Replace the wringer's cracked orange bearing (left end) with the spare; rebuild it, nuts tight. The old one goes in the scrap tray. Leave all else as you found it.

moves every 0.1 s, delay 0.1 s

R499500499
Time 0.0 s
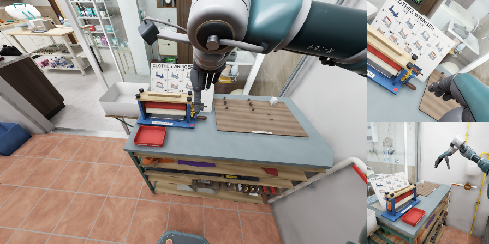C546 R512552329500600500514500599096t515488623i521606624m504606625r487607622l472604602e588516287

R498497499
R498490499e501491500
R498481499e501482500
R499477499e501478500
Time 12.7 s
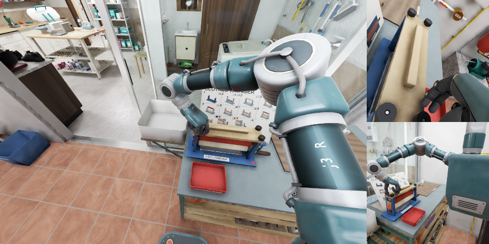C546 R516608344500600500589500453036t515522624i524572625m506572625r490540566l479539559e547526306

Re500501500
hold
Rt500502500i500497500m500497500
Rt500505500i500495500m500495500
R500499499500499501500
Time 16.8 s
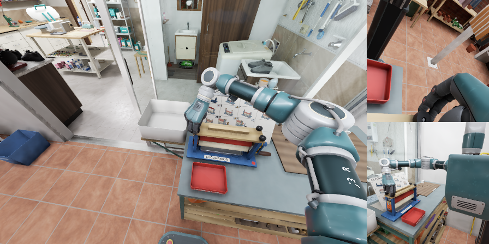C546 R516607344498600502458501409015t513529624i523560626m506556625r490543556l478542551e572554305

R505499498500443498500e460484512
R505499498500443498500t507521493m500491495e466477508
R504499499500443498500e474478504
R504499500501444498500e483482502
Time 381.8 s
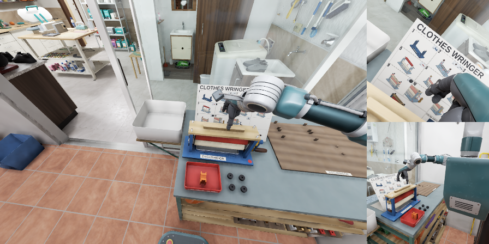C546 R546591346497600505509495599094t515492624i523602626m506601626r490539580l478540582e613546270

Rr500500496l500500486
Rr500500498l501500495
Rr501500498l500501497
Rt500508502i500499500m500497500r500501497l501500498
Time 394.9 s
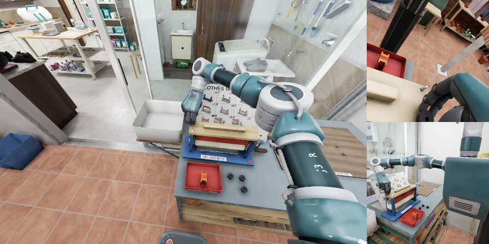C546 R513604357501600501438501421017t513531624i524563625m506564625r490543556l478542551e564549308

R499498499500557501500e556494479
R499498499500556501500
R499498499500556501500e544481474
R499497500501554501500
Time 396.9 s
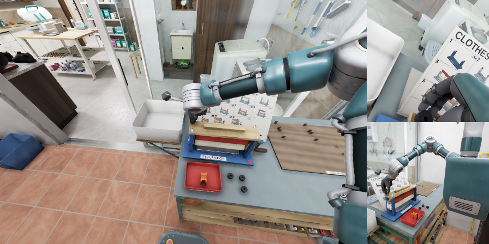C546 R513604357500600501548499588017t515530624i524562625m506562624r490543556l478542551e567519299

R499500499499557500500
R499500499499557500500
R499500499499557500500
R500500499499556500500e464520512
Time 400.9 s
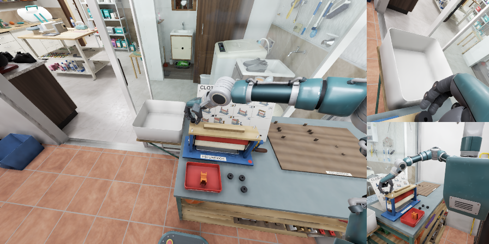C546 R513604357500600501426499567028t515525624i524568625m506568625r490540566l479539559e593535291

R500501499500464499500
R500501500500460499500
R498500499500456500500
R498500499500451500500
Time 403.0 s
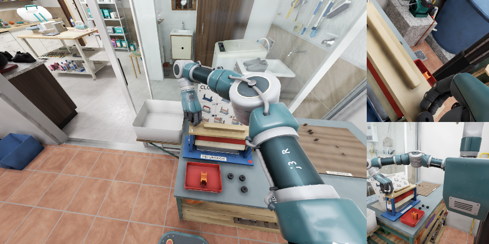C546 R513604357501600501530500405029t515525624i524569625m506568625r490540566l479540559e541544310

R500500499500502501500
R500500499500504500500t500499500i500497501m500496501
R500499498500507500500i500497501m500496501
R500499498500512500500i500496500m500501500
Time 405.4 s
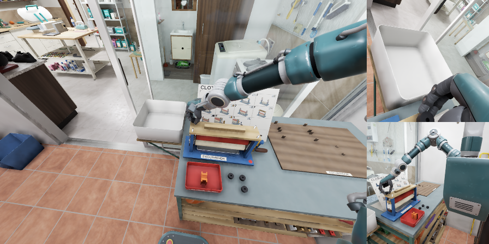C546 R513604357499600500449500586017t516530624i523560625m506564625r490542557l478542551e569504289

R502499499501517499500e499502502
R501500499501520499500e507509504
R501500500500533499500e512521510
R502500500499546499500e509531518
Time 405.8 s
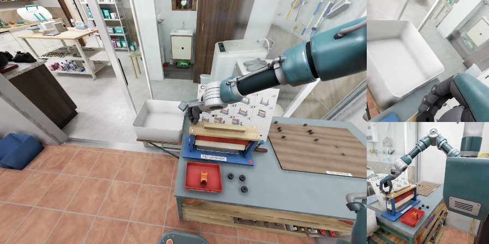C546 R513604357499600500474499597017t516530624i524561625m506564625r490542556l478542551e570507291

R502500500500553500500e496531522
R502500500500555499500t498511497i499494498r500501500e484531525
R501499499499556499500e481540527
R502500498499557499500e476539525
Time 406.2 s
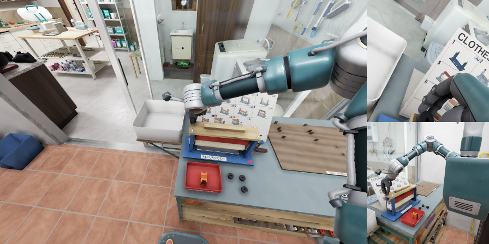C546 R513604357499600501546500589017t516530624i524560625m506564625r490543556l478542551e567521301

R502500498499556500500
R502500497499556499500
R501500497499556499500e461514511
R501500497499555500500
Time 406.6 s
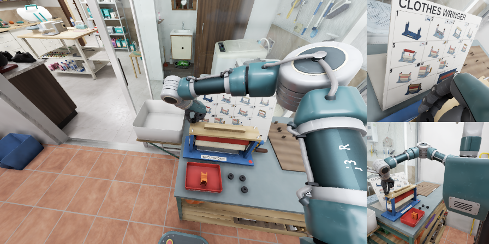C546 R513604357499600501596500528017t515529624i524560625m506563625r490543556l478542551e553530307

R500500497499555500500e474530510
R500500497498553500500e482539509
R500500497498541500500
R500501496499528500500e484506503
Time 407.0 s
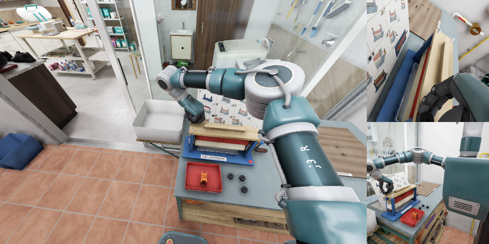C546 R513604357500600501589500454017t515529624i524559625m506564625r490543556l478542551e545542310

R499501496499521500500e477481496
R499501496500520500500e468471494
R498501497500519500500t499513496i499497499m500496499e465476492
R498500498500516500500e470488494
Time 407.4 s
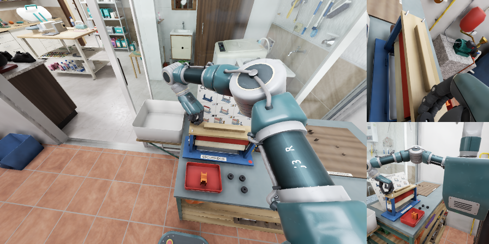C546 R514604356500600500570500429017t515528624i524559625m506563625r490543556l478542551e534532308

R498500498500508501500
hold
hold
hold
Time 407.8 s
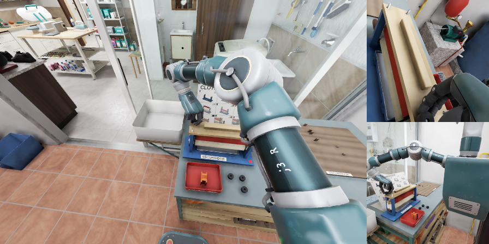C546 R514604357500600500562500421018t514529624i524560625m506564625r490543556l478542551e531530307

R499499498500500500500
hold
R499500498m500494498
hold
R499500498500497500500t500509498i499498499m500496498
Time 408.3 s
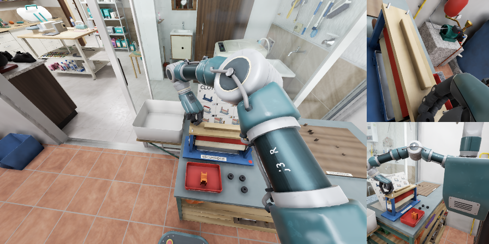C546 R514604357500600500561500421018t514529624i524560625m506564625r490543556l478542551e531531307

R498500497500492500500t500502500i500499500m500499500e502502500
R498500497501485500500t500499500i500501500m500501500e506500501
R498501497501474501500t499499500i500501500m500502500e511498502
R499501498500464501500t499498500i500502500m500503500e518497501
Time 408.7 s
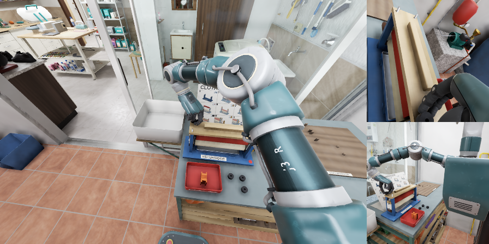C546 R514604356500600501576500435021t515527624i524561625m506564625r490543556l478542551e534529307

R499500498500454500500t499498500i500503500m500503500e528500501
R499500499501448500500t499498499i500504500m500503500e537504501
R499499500501445500500t499499499i500502500e540503499
R499498500501445500500t500500499i500501500
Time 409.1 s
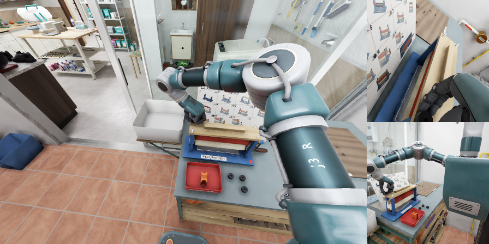C546 R514604357500600500600500498027t514525624i524565625m506568625r490543556l478542551e548530307

R498499499501445500500t500501500i500503500m500501500r500499502l500499501
R498499499501445500500r500498506l501497503
R499499498501446500500i500503500r500499505l501498506
R500499499501446500500t501500501r500499503l500500504e548503486
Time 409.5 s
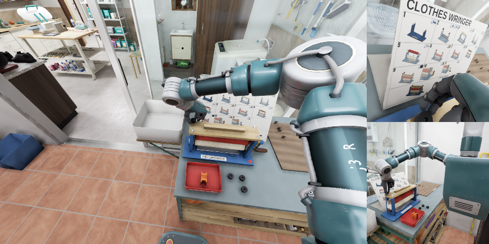C546 R513604357500600500572500569028t514525624i524567625m506569625r490541561l479539554e563525303

R500500499501446500500r500500502l500500502
R499500499500446500500r500500502l500500502
R499499499500446501500r500500502e544506479
R499499499501448501500r500500502
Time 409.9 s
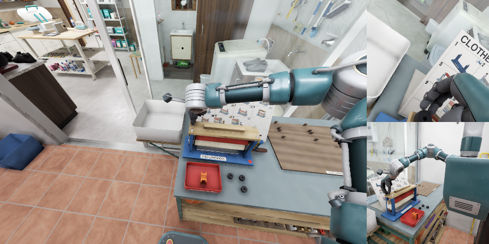C546 R513604357501600500503500600028t515525625i524568625m506569625r490541563l478539558e582528296

R499499499501454501500r500500502l500500502
R499499500501459501500e519507489
R499499501501462501500l501500501
R499499501501464501500r500499501
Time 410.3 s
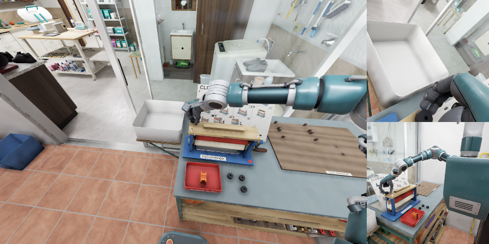C546 R513604357500600501444500583028t515525625i524568625m506569625r490541565l478539560e591530291

R499500500500466500500e511531501
R500499500500466500500
R500500500500463500500
R499500500501461500500
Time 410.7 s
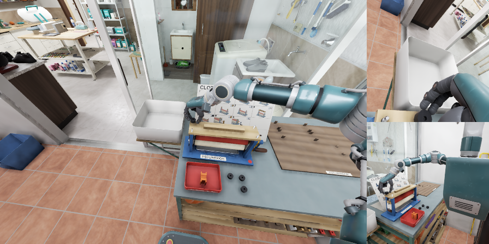C546 R513604357500600500411500546028t515525625i524568625m506569625r490540566l479539560e593543292

R498501499501457500500e484527515
R499500499501451500500
R498500499501446500500
R498501499501445499500e453512527
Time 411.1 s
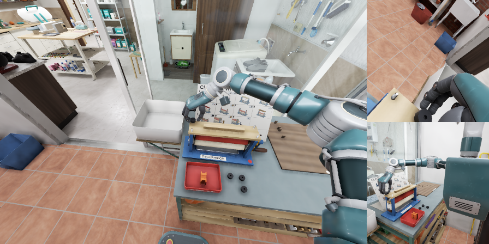C546 R513604357499600501402499480028t515525625i524568625m506569625r490540566l479539560e584553300

R498501498501445499500
R499500498501445499500
R499501498500445498500e438497520
R499500499501445498500
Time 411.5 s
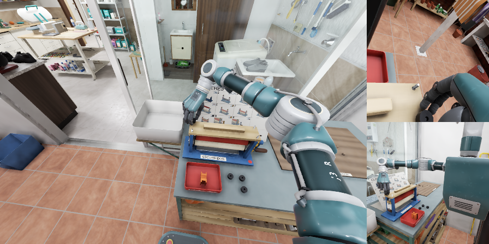C546 R513605357498600500444499417028t515525625i524568625m506569625r490540566l479539560e562555308

R498499499501448498500
R499500498501454498500
R500500498501459498500e460469501
R501498499502472498500
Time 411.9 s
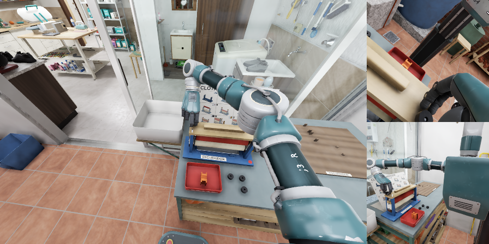C546 R513605356498600500508500400028t515525625i524568625m506569625r490540566l479539560e545548311

hold
hold
R501501499500500499500
Rt500502500i500499500m500498500
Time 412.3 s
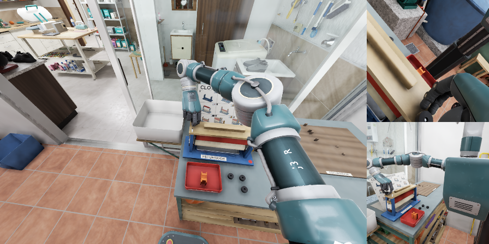C546 R513604357499600501519501402028t515525625i524568625m506569625r490540566l479539560e542545311

Rt500506500i500496500m500495500
R499499498500501499500m500495500
R500499498500502499500t500505500i500496500m500495500
R500500498500503500500t500500499i500496501m500495500
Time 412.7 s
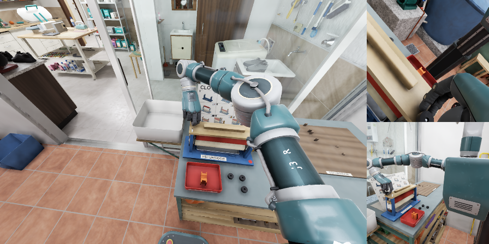C546 R513604357501600500518500402021t515529625i524564625m506565626r490540566l479539560e542545311

R500500498500506500500i500496500m500499499
R500500498500511500500i500495500m500500499
R499500499500519500500i500493499e508510501
R499499499500528500500t500502500i500499500m500498500
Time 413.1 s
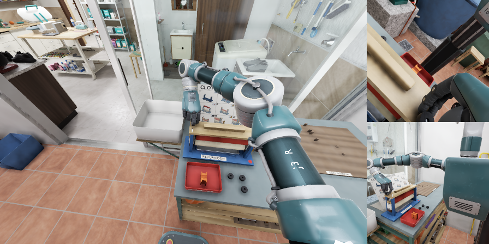C546 R514604357501600500502500400020t515528624i524560626m506565625r490540566l479539560e545546311

R500499499500540500500t500507499i499498499m500495499r500500499l500500499
R499499499500551500500t501511498i498495498m500493498r500500497l500500497
R499499500500557501500t501513496i498493497m500491496e556500489
R499499500500558501500i498492497r500500497
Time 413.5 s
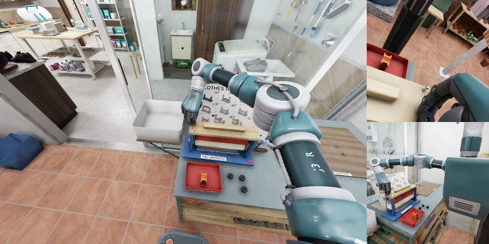C546 R513605357501600500440501420017t515531624i524561626m506565626r490540563l479539557e562548309

R499498500501558500500t501511497m499490496r500500497l501501498e558489478
R499498500501559500500l501501498
R499498501501559501500r500500497l501501498e546478473
R500498501501558501500m500491497r500501497l500500498
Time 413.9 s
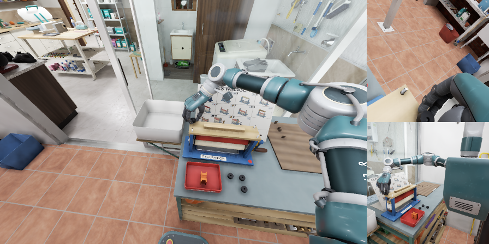C546 R513605356502600499400501490017t516531624i524561625m506565625r490540561l479540555e584542299

R500498501501554501500e519460478
R500498501501548500500t499511497r500501497l500500498
R500498501501542500500e482442488
R500499501501532500500
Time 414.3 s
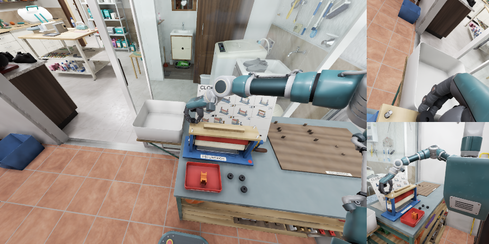C546 R513605357500600499417501556017t516530624i524561625m506564626r490541557l479540553e585523292

R501499500501523500500t498511497r500501499l500501499
R501499500501518499500
R502499500501517499500e465468496
R502499500500517499500i499493498r499501499l500501499e476480497
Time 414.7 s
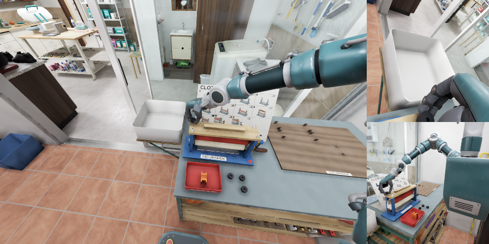C546 R513605357500600500437500578017t516530624i524560625m506564626r490542557l478541552e572507290

R502499500500517499500e486490499
R502500499500519498500e490494500
R502500499500523498500e496500502
R502499499501527499500e504508504
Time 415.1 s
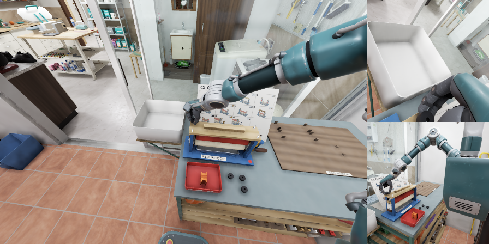C546 R513605357500600499461501592017t515530624i524560625m506564626r490543556l478542551e568504290

R502499499501528499500e508514507
R502500499501531499500e507519511
R502500499500542499500e502528518
R502500499500553499500e492534524
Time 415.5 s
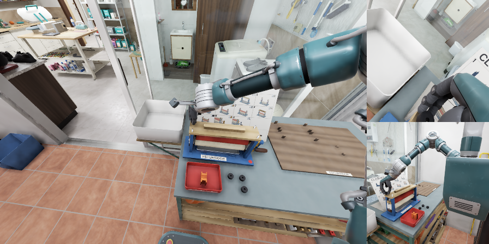C546 R513605357499600500507500600017t515530624i524560625m506564626r490543556l478542551e570511294

R502500499500558499500e484541528
R502500499499559498500e475537526
R502500498499558499500
R502500497499558499500t498513496i499495498m500493497
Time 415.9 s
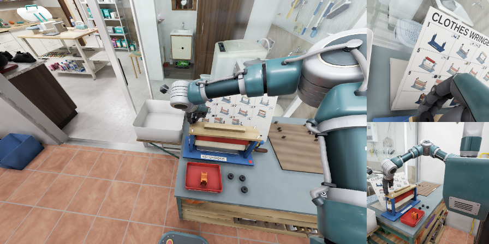C546 R513605357499600500578500562017t515529624i524559625m506563625r490543556l478542551e561525303

R501500497499558499500
R501500497499558499500e463522512
R501500497499558499500e471531511
R500500497499553499500e481541510
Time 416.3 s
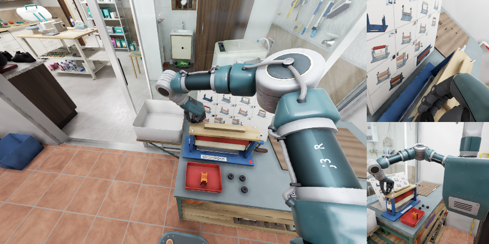C546 R514604357500600501599500484017t515529624i524559625m507564625r490543556l478542551e548534308

R501500497499540500500
R500500497500527500500e489512502
R499500496500521499500e483495500
R499501496499519499500e474481497
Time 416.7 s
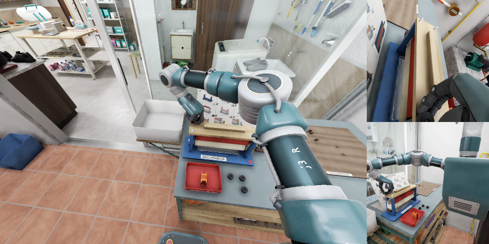C546 R513605356501600500581499441017t514529624i524559625m507563625r490543556l478542551e543541310

R499501496499519500500e467473494
R499500498501516501500e471479494
Rt500514496i499497499
R499500498
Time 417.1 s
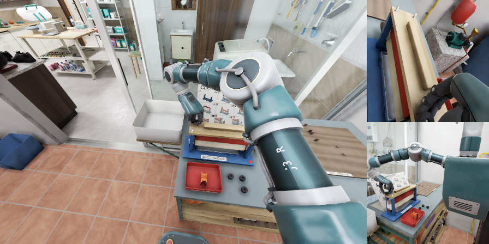C546 R514604357500600500566500425017t514529624i524559625m507563625r490543556l478542551e534532308

hold
hold
R499499498500500500500
hold
R499500498
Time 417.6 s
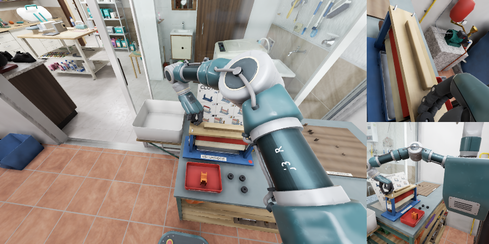C546 R514604357500600500566500425017t514529624i524559625m507563625r490543556l478542551e533532307

hold
R499500498500497500500t500509498i499498500m500496499
R499500498500491500500t500501500i500499500m500499500e501503501
R499500497500483500500t500499500i500501500m500501500e506501501
R499501497500473500500t499498500i500501500m500502500e513501501
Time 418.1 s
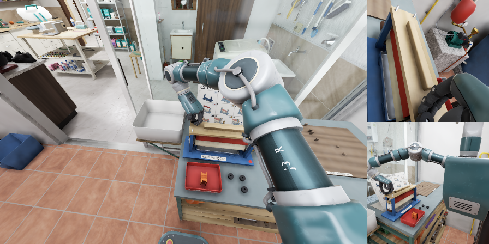C546 R514604357500600500571500430019t516528624i524560625m507564626r490543556l478542551e535532308

R499501498501463500500t499499500i500502500m500503500e521501501
R499500499501452500500t499499500i500503500m500503500e531504501
R499499500501444500500t499498500i500504500m500503500e535499499
R499498500501441500500t499498499i500503499e536494496
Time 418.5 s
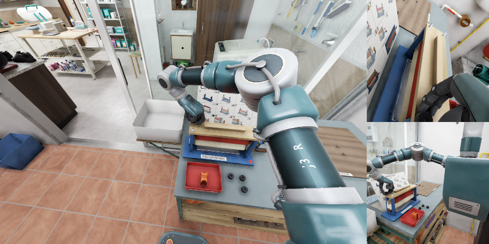C546 R514604356501600500598499479024t515525625i524563625m507566625r490543556l478542551e547531308

R499498500501441500500t500500499i500503500r500500501l500500501
R499499499500442500500t500501500i500504500m500501500r500500503l501498503
R499499499500442500500r500499504l501497504e541487486
R499499499500442500500r500498507l500499503
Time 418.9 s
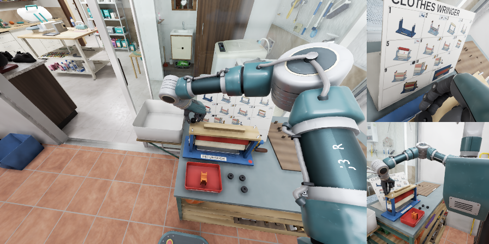C546 R514605357501600500581499558028t515525624i524567625m507568625r490542558l478541553e563527304

R499499499501443501500i499501500r500500504l500499502e547496481
R499499499500443501500r500500504l500500502
R500499499500445501500r500500502e545505479
R500499499501450501500r500500502l501500502
